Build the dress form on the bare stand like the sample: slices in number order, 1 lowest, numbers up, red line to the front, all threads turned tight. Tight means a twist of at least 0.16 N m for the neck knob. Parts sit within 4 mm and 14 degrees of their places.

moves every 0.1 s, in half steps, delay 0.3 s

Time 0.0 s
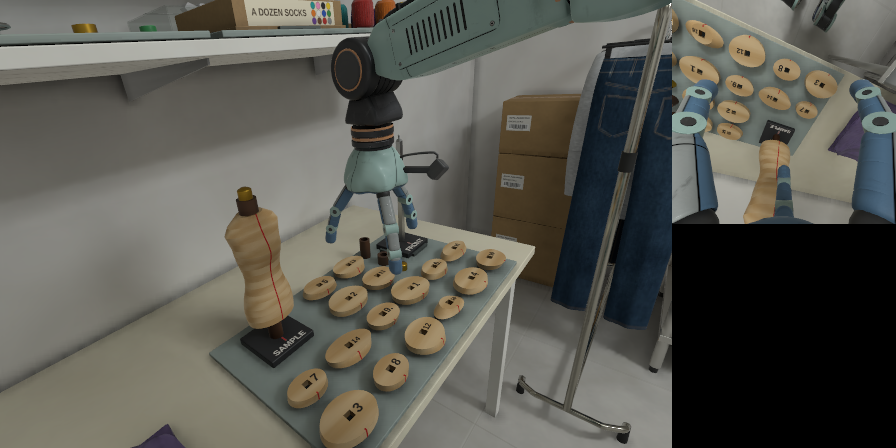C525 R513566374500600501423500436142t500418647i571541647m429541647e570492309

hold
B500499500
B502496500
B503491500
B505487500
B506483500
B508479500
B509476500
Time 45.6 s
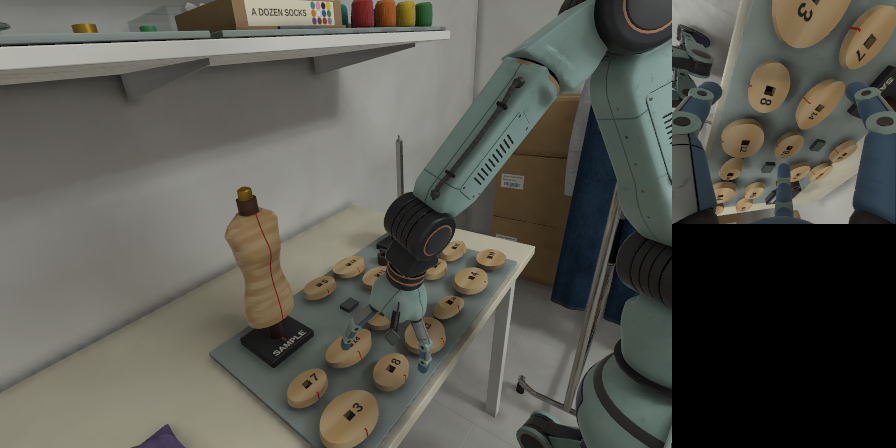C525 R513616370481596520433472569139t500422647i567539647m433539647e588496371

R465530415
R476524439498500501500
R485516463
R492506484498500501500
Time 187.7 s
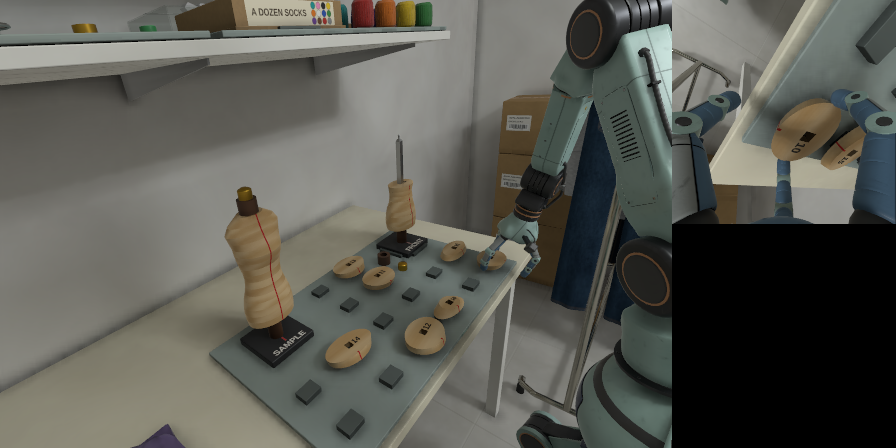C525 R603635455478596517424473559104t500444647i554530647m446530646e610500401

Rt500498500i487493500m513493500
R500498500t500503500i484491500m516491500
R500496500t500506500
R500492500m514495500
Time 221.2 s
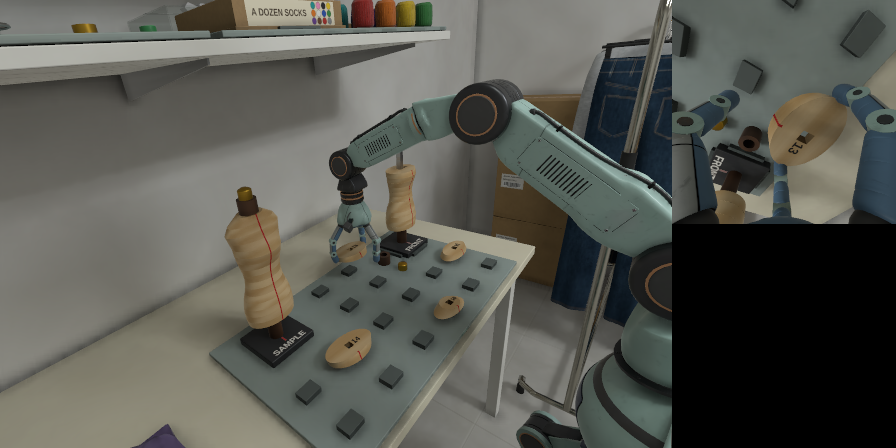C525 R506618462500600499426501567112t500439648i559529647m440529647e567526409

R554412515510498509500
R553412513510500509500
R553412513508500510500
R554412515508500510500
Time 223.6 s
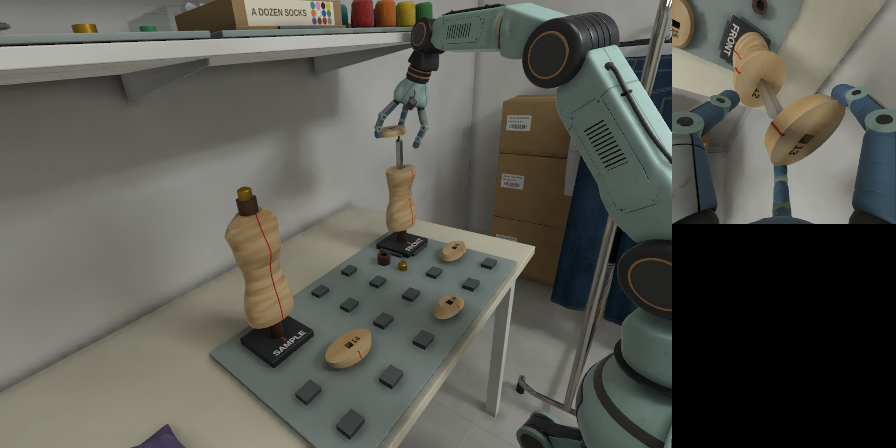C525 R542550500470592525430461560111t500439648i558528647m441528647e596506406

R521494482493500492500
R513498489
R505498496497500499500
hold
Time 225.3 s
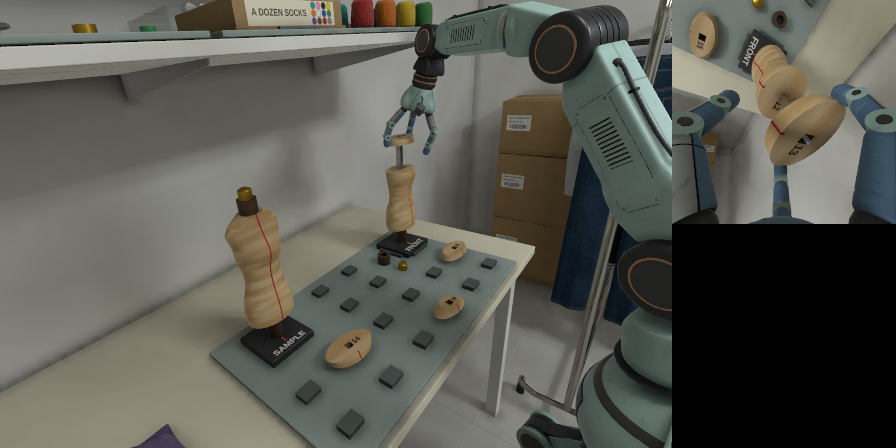C525 R547557496475595520427468561111t500439648i558528647m441528647e597505404

R500556500i487496501m513496501
R500540500t500496500i492499501m508499501
R500526500t500489499i502505501m498505501
R499512498t500485499i508509500m491509500
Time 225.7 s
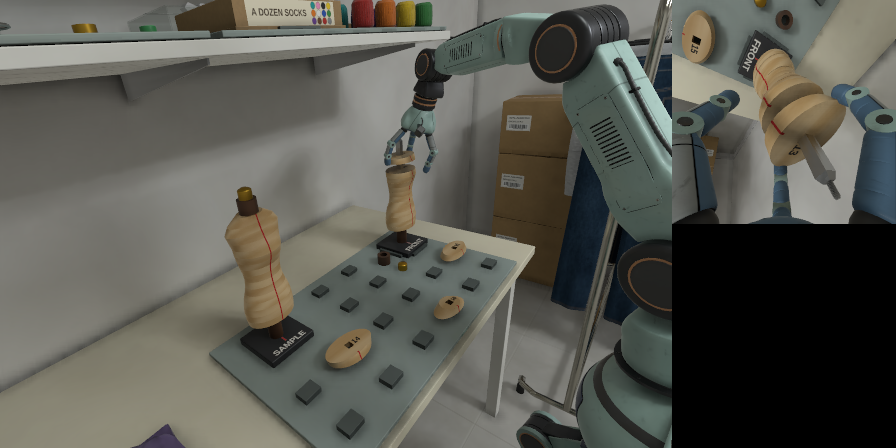C525 R547571496475595520427468561111t500439648i559528647m441528647e597505404

Rt500488498i509509499m491509499
R500500500t500493499i506507499m495507499
Ri502503499m499503499
Rt500499500i500501500
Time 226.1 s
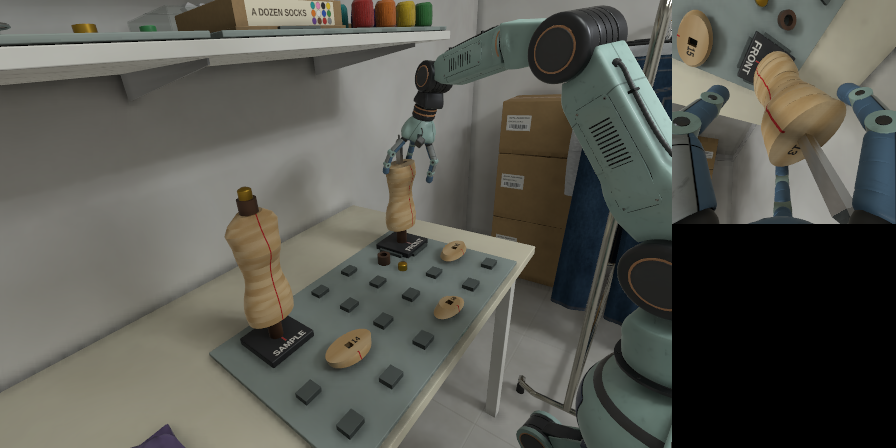C525 R547574496475595520427468561134t500425647i565536647m434535647e597505404

R502500499t500497500i502502500m497502500
R507500495t500497500i503502500
R512498487499500498500
R528494466499500496500t500499500
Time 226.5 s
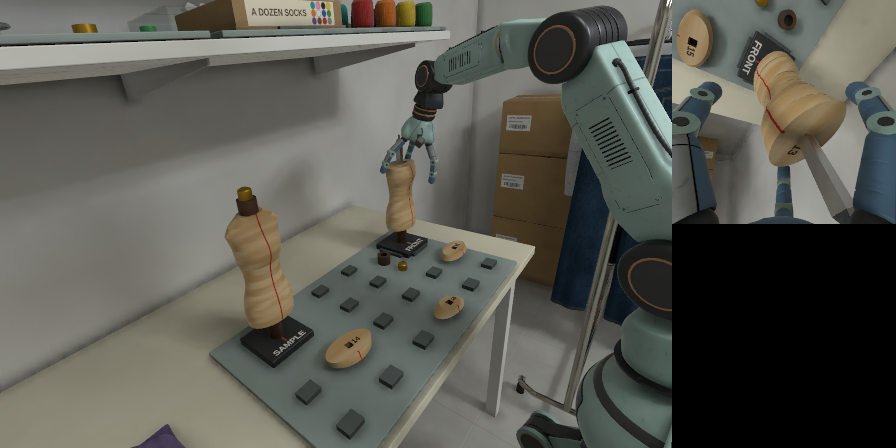C525 R547574496475595520427468561141t500421646i568539646m432539646e597505404

R542492445497502497500
R534500422494502496500
R514510408494504494500
R485520405494504494500
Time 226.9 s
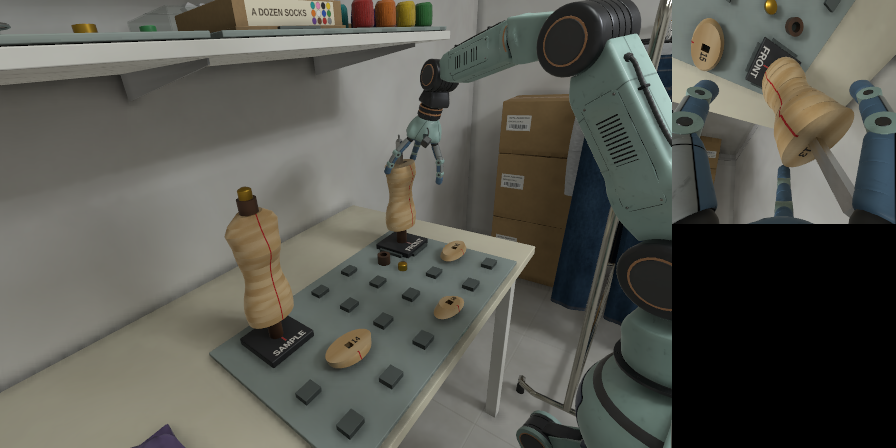C525 R553574488477595519427470562142t500419646i570541646m430540647e600500397

R463528409494502494500
R454532412494502494500
R450532414494504494500
R449532412494504494500
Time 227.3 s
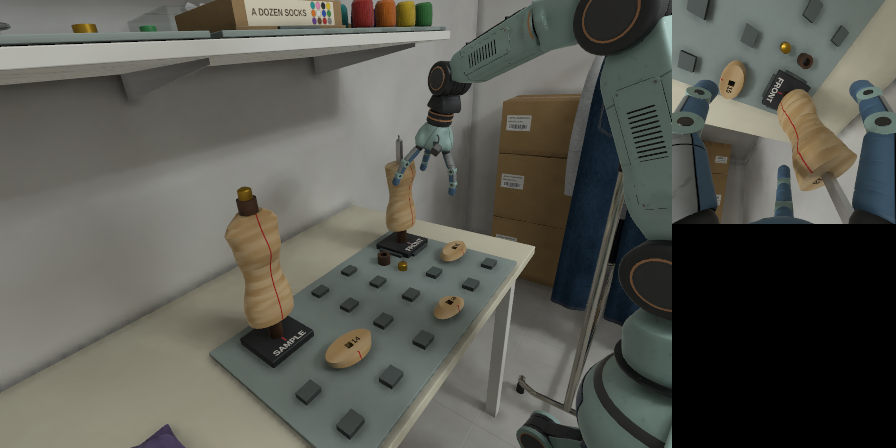C525 R551578468481597516428476565142t500419646i570541646m430540647e603495385

R451530416494502494500
R451532416494502494500
R449534412494502496500
R450532414494502496500
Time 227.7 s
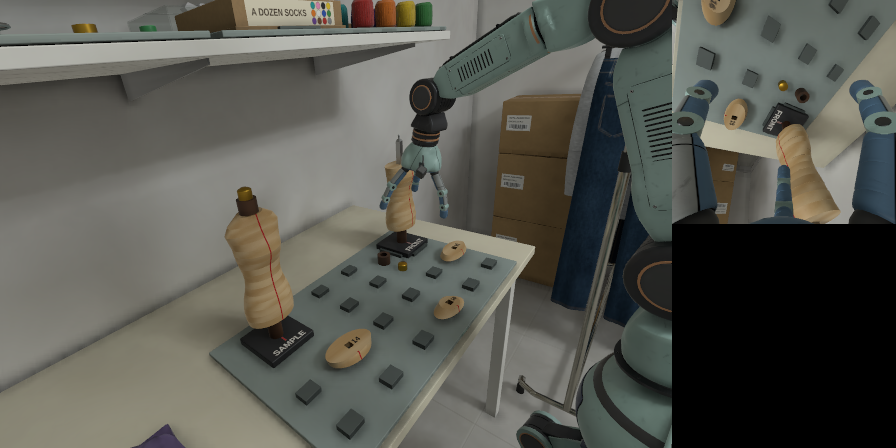C525 R540585449487598513428482567142t500419646i570541646m430540647e603494381

R451532416492504496500
R450534414492504496500
R450534414494502496500
R452536413494502494500
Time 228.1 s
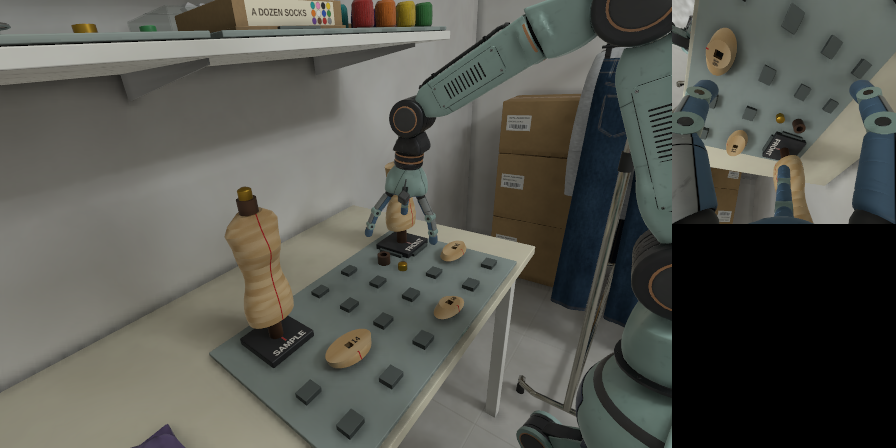C525 R529592430491599509430487570142t500419646i570541646m430540647e600494380

R453538415494502494500
R451544418494502496500
R455546421494504496500
R455550421492504496500
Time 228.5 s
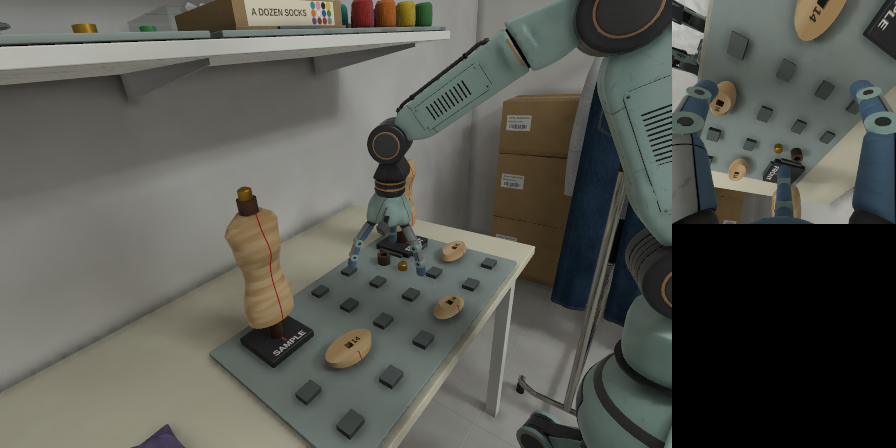C525 R519599413495600505431493572142t500419646i570541646m430540647e595496380

R455554423492502496500
R460556429494502496500
R464556434496502495500
R472544451497502497500
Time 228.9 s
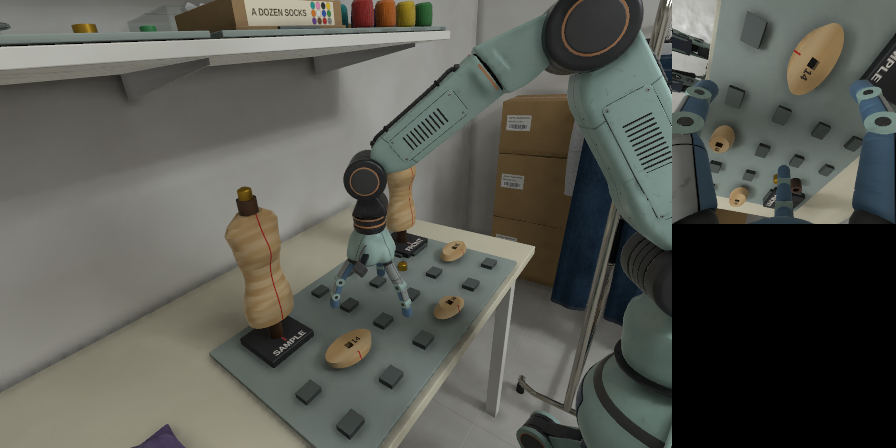C525 R508612393499600501432499574142t500419646i570541646m430540647e580502379

R483528470
R492512488
R499502496498500501500
hold
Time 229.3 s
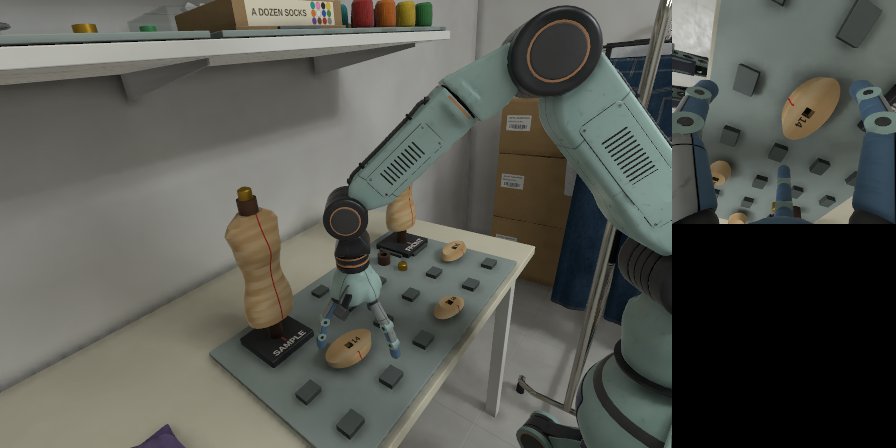C525 R502621382502600499433502574142t500419646i570541646m430540647e571507378

R500500500
R500502500
R501514502
R501530502
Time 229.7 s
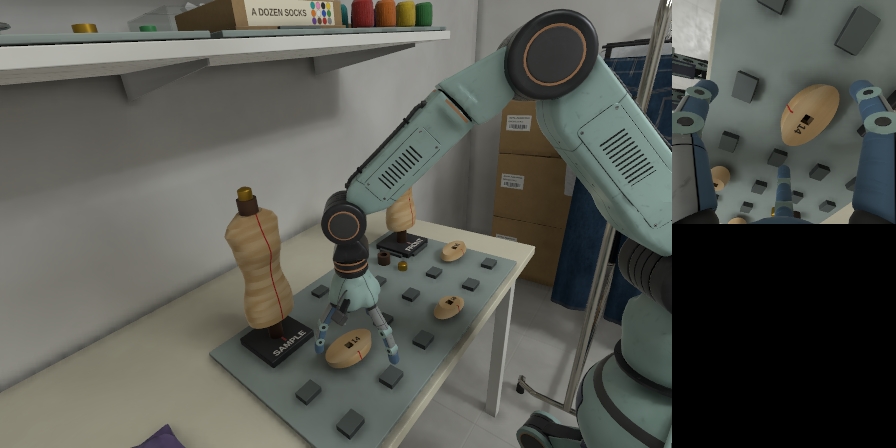C525 R502622381502600498433503575142t500419646i570541646m430540647e569508377

R500536500
R500538500
R500532500
R500522500t500506500i494497500m505497500
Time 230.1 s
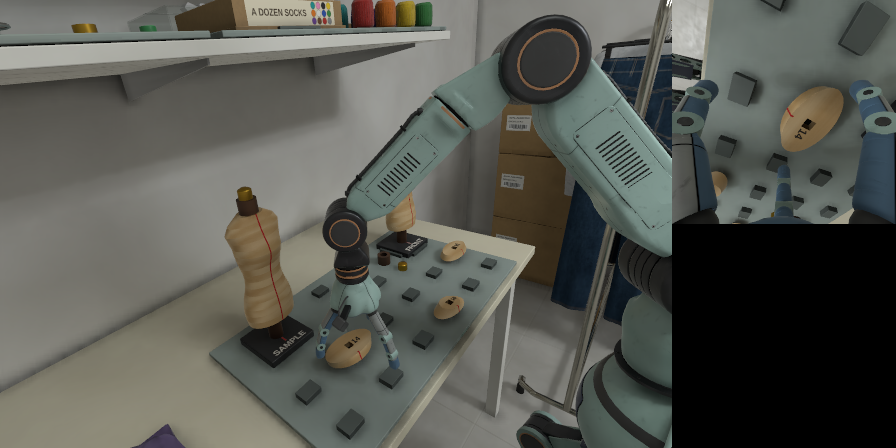C525 R501627381502600498433503574142t500419646i570541646m430540647e567510378

R500514500t500513500i489494500m511494500
Rt500512500i490494500m510494500
R500502500t500509500i501501500m499501500
R500502500t500499501i496499502m504500502
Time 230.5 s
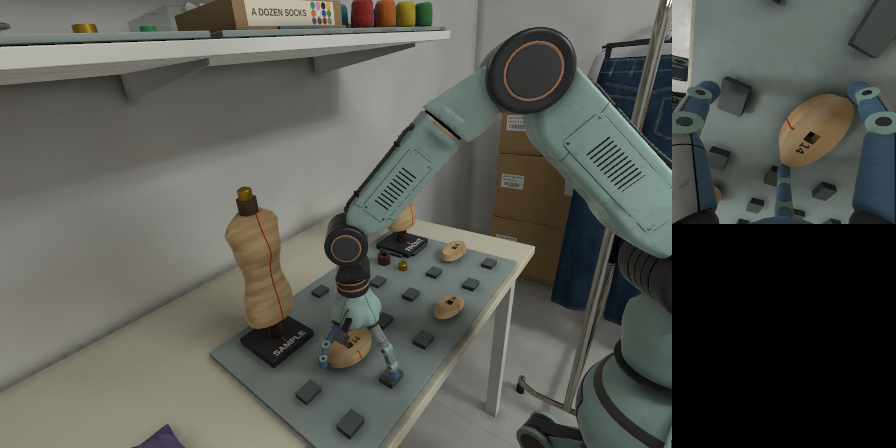C525 R501632381502600498433503574134t500425647i565538647m434537647e564512378

R501502502i490496503m509496503
Rt500501502i485492503m515492503
R500500500t500504501i484492502m515492502
Rt500504501i485494502m515494502
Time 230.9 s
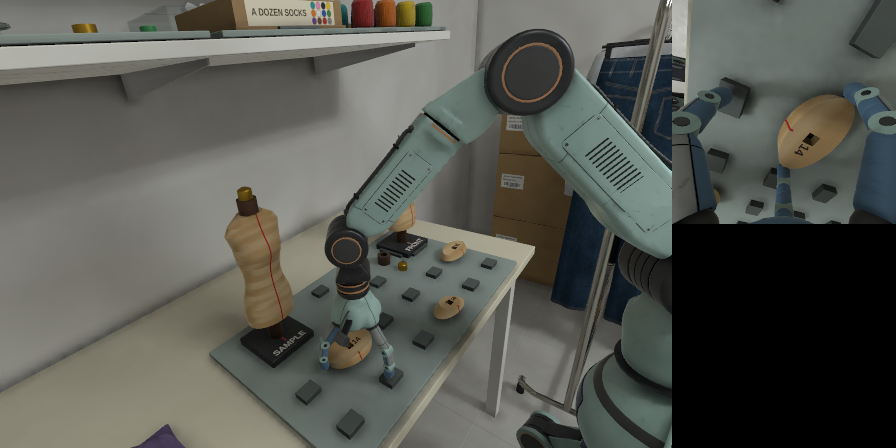C525 R501633381502600498433503574130t500430647i565536647m435536647e564512378

R500496500
R500492500
R500486500
R500482500
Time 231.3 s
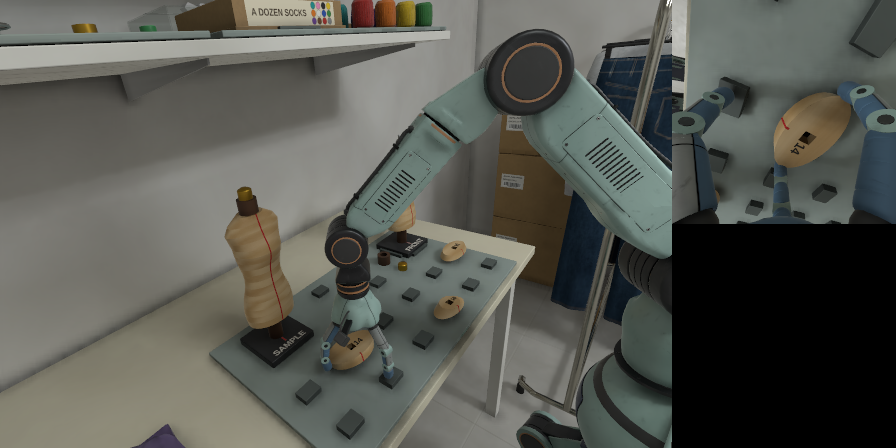C525 R501632381502600498433503574123t500434649i564532647m436531647e564512378

R500478500
R500476500
R500486500
hold
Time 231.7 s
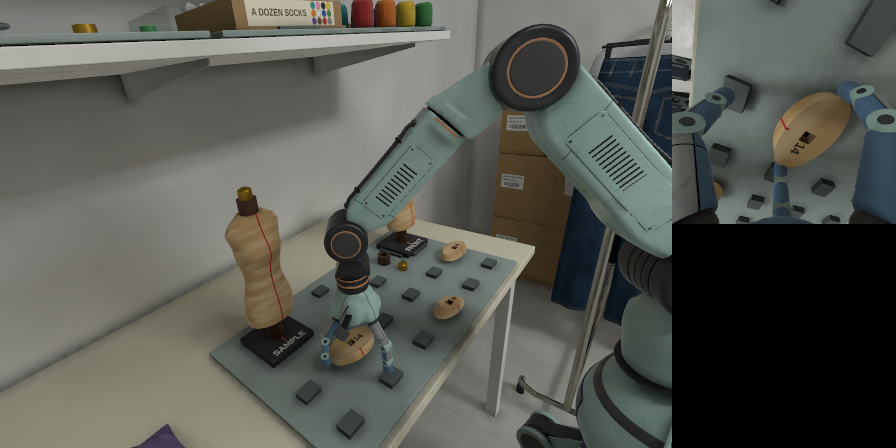C525 R501629381502600498433503574123t500434649i564531647m436531647e566510378

hold
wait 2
R501478502
R503454508501500502500
R511438530503498503500
